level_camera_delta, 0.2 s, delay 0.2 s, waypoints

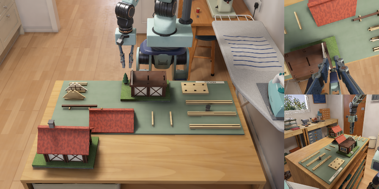R -78 864 1228, 0 100 -2, -100 0 2, 20. Base. Camera 1069, 0 66 75, 100 0 0

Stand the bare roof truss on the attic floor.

R450504492501516500500 B500500500
